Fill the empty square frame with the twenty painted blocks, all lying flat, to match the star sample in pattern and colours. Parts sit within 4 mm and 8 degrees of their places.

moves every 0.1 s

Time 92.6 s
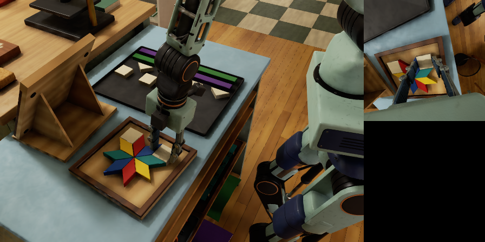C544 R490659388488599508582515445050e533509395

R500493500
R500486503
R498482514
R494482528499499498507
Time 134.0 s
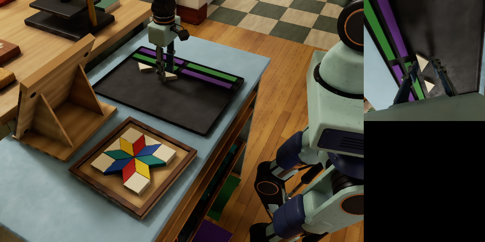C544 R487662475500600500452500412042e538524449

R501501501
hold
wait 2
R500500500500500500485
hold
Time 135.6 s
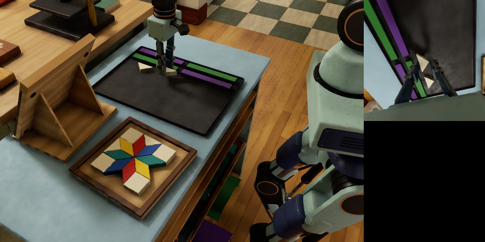C544 R487655473499600500446500416031e540520447

R500475467501519502500
R499480453501523502500
R499487445501525502500
R499493443500525503500
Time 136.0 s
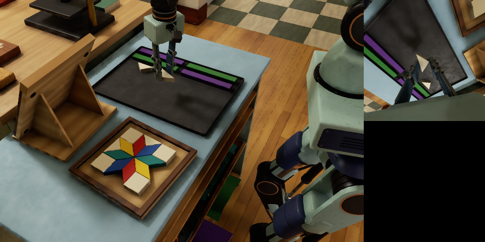C544 R487647452496600504421499439031e540509430

R499497442499526504500
R500499442499526504500
R500500442499526503500
R499500442499526503500
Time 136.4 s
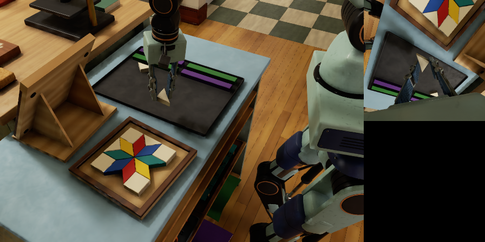C544 R487647426492599506403493475031e540504411

R499500442499526504500
R499500442499525505500
R500501441498525504500
R500502441498526504500
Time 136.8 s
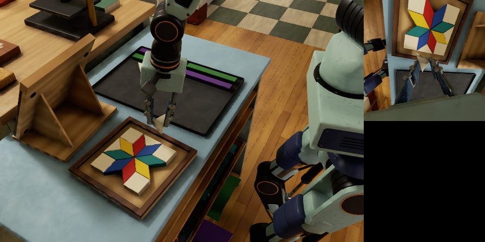C544 R486647401488599508402487514031e541503389

R500503443498525505500
R500504445498524505500
R500507453498521504500
R499509463498516504500
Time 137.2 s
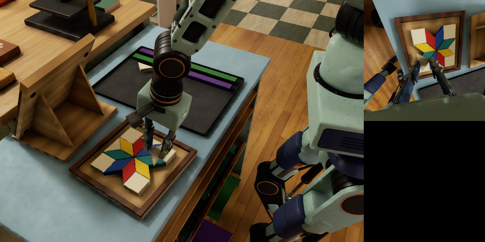C544 R486650379485598511414481546031e545507368

R499510477498511503500
R500510490499506502500
R500507497499503501500
hold
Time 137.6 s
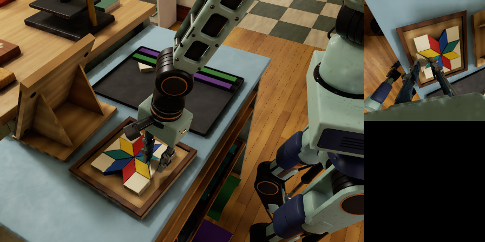C544 R486653374483598512419479554031e545510362

hold
R500500500
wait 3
R501501500
R501503501501500500500
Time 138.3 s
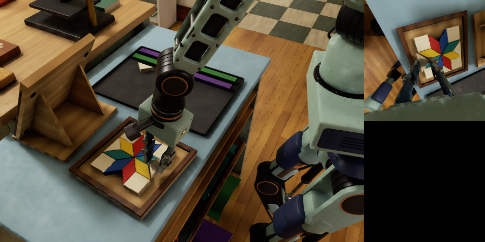C544 R486653374483598512419479554031e545510362

R501505501
R500506500
R500505500
R500505500
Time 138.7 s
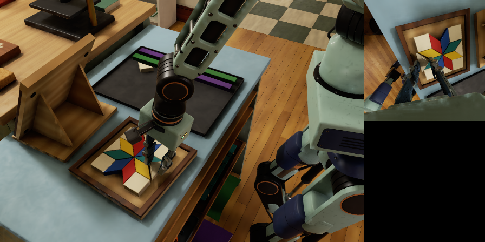C544 R486656374483598512419479554031e544512361

R500505500
R499505501
R498505501
R498505501
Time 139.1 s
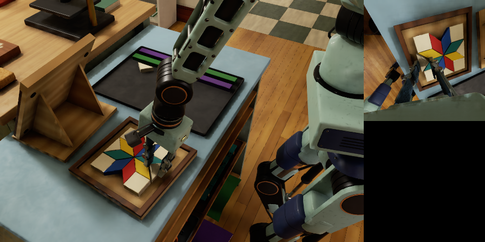C544 R486658375483598512419479554031e542513361

R498504501
hold
R499501500
hold
hold
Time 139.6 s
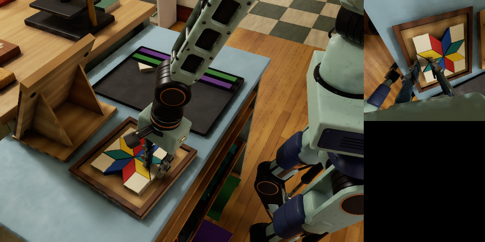C544 R485659375483598512419479554031e541514361

hold
R500500501500500500514
R500500501500500500506
hold
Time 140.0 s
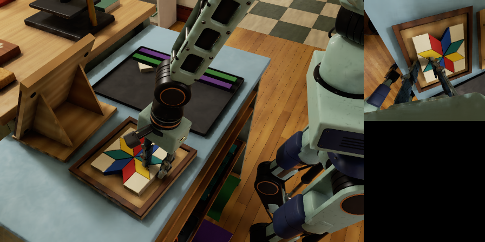C544 R485659375483598512419479554037e541514361

hold
R499500500
R497500502
R497500503
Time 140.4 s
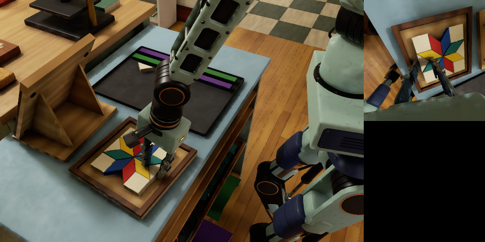C544 R484659375483598512419479554037e540514361

hold
hold
hold
R500493500
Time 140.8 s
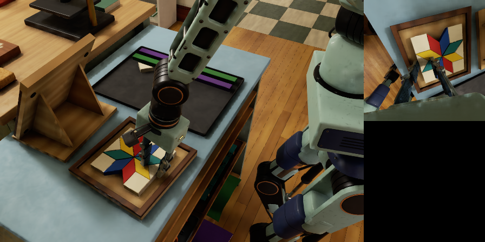C544 R484659376483598512419479554037e540514362

R500486502500499500500
R498482514501493498500
R495482528502487497505
R492486544502481496500
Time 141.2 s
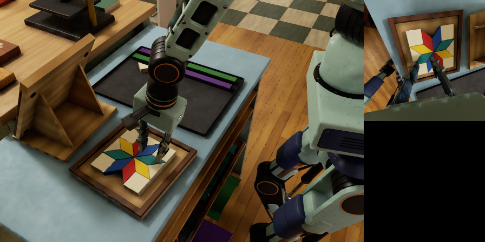C544 R483651384484598512411481542040e542509367

R491491555502477495500e486490555
R489494560502475495500e485495559
R489496561501475495500e487499554
R491499561501475495500e488503552
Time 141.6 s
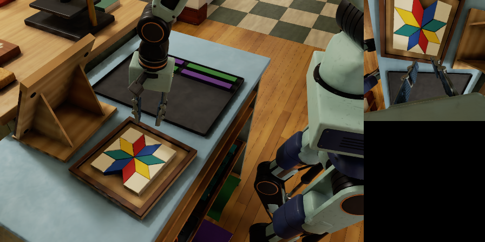C544 R479649407488599509401487510042e536507391

R490500562502475495500e490506552
R490500561501475496500e493508551
R490500562501475496500e495510550
R490500561501475496500e496513548
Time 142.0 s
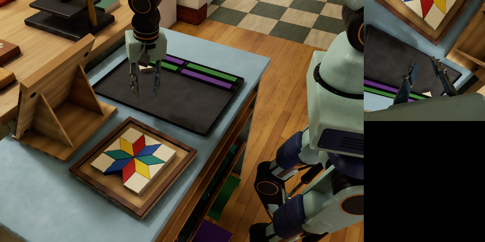C544 R474649438493600505406495467042e533510414

R489500561500474496500e498516546
R490500562500474497500e499519545
R490501562500474497500
R490503559500475497500
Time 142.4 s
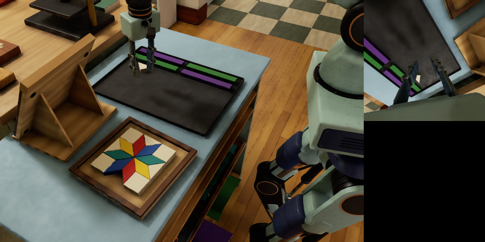C544 R470649465497600502426499433042e533519435

R490505557500476497500
R492508550499479498500
R494511538499483499500
R496512522500489500500
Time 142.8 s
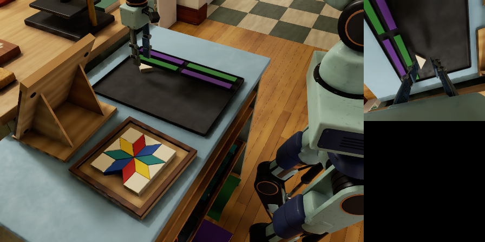C544 R467654485500600499448500414042e531532449

R498511510501494500500
R499508503501497500500
hold
hold
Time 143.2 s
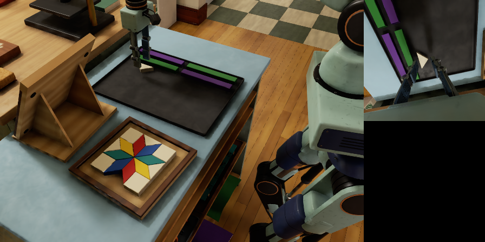C544 R467656486500600500452500412042e531536451

R500500500
hold
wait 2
R500503500
R500506501
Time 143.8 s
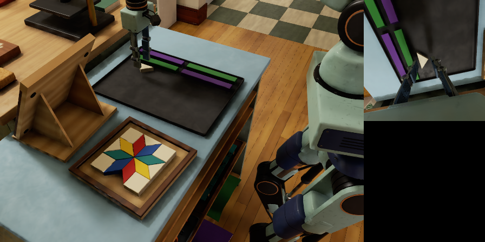C544 R467657486500600500452500412042e530536451

R500510501
R500512501
R500511500
R500508500
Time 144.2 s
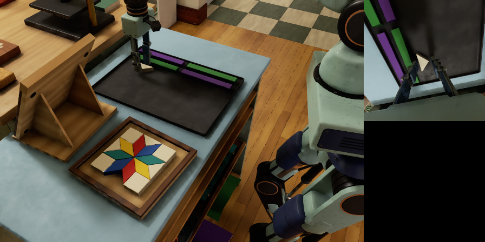C544 R467662486500600500452500412042e529539452

hold
R501500501
R501500501500500500485
hold
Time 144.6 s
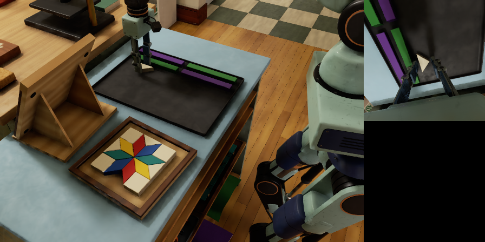C544 R467662487500600500452500412042e529540452

hold
hold
hold
hold
R500493500
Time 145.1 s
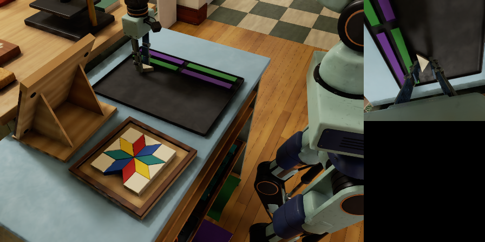C544 R467662487500600500452500412031e529540452

R500485499500498500500
R501479495500492500500
R501478490501486499500
R501478480501480498500
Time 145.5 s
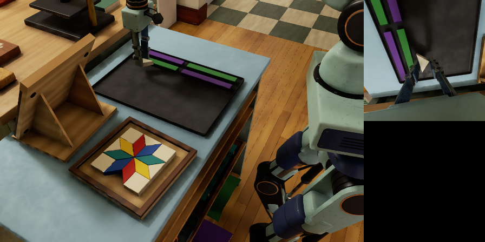C544 R467654485500600501462501407031e532534451

R502481471501475498500
R503486465501473498500
R503491462501472498500
R503495461501473497500
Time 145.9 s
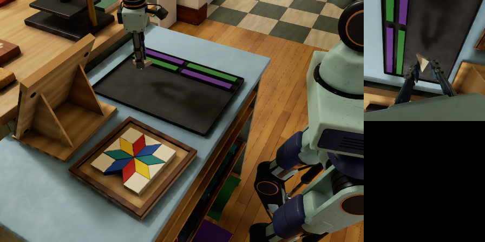C544 R468648470502600503502503400031e534524444

R504497463501474497500
R503498462500473497500
R503499462500473497500e500493491
R502501461501473497500e499495491
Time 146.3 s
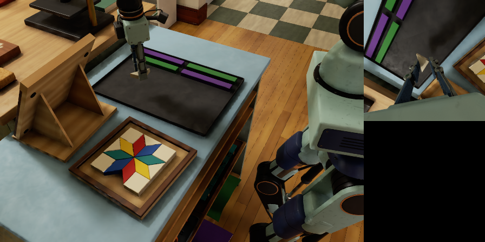C544 R469647453504600505543503410031e534520439

R501501461500473497500e497496489
R501500461500473497500e496497488
R500500461500473497500
R500500461500473496500
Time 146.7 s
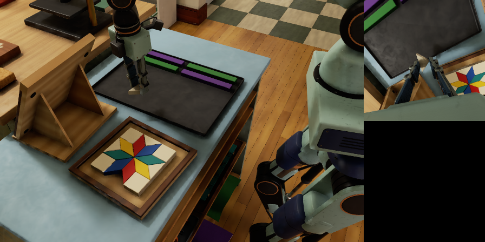C544 R470647438505600508572502431031e532518433

R499500461500473496500
R498501462499473496500
R497500461499473496500
R496500461499474496500
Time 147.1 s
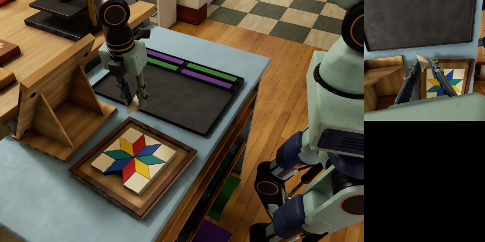C544 R469647418507599510596496472031e529520428

R496500462500474496500
R495500462500473496500
R494500461499473496500
R494500461499473495500
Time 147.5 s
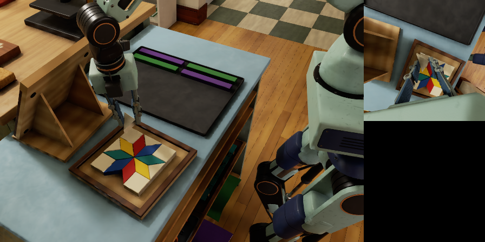C544 R466647401509599513599489513031e524523422

R494501462499473495500
R493501462499473495500
R493502463499474496500
R494504463498474495500
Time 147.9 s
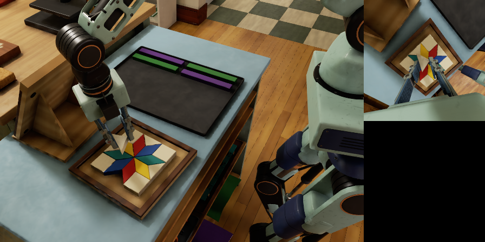C544 R463647385511598516584483551031e518529414

R494505463498474495500
R494507469499478496500
R496509476499482497500
R497510485499487498500
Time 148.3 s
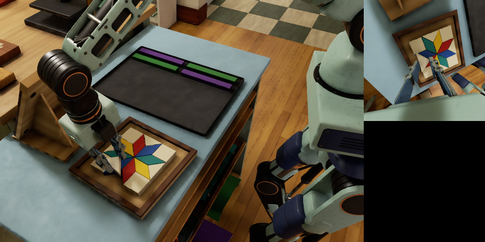C544 R461650371512598518560479577031e512537406

R499509494499493499500
R500505499
R500503500500499500500
hold
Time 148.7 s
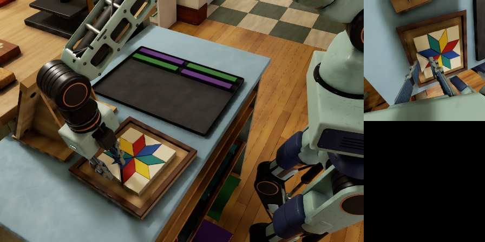C544 R461653369512598518554479581031e511540405

hold
hold
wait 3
R501502499
R501504498499501500500e498504503
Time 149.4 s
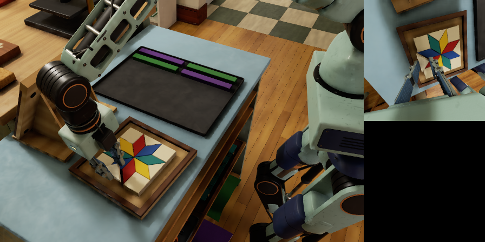C544 R461653369512598518554479581031e511540405

R500505499e498505503
R500505500e498504501
R500506499
R500506500
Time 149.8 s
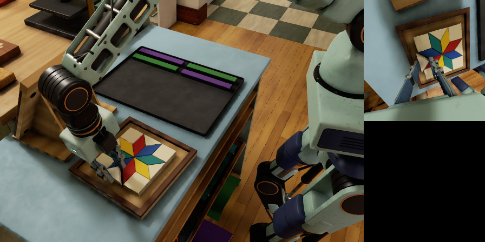C544 R461656369512598517555479581031e510542406

R500506501
R501505502
R501504502
R501503502
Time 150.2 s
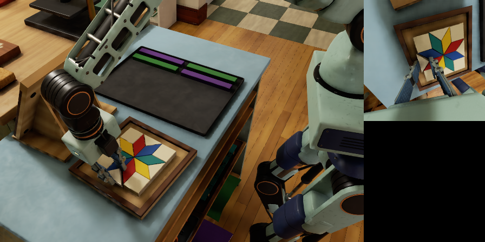C544 R461658369512598517555479581031e510543406

R501502502
hold
R500500501
hold
